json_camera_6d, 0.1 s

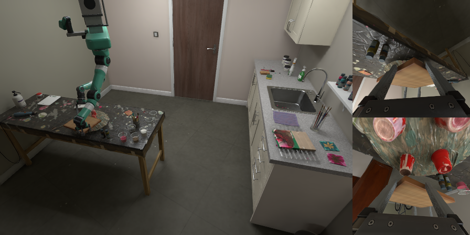R -894 -27 1853, 7 100 2, 99 -7 9, 79. L -778 113 1648, -25 38 89, -89 27 -36, 80. Base. Camera 1225, -1 -81 -58
{"right": {"position": [-0.894, -0.027, 1.853], "rotation": [-0.088, -0.016, 0.996, 0.994, -0.072, 0.086], "gripper": 0.079}, "left": {"position": [-0.778, 0.113, 1.648], "rotation": [0.377, 0.887, -0.267, -0.891, 0.270, -0.364], "gripper": 0.080}, "base": [0.000, 0.000, 0.000]}

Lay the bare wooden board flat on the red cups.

{"right": {"position": [-0.904, -0.031, 1.852], "rotation": [-0.088, 0.011, 0.996, 0.993, -0.077, 0.088], "gripper": 0.076}, "left": {"position": [-0.792, 0.104, 1.661], "rotation": [0.378, 0.894, -0.240, -0.889, 0.278, -0.364], "gripper": 0.077}, "base": [0.000, 0.000, 0.000]}
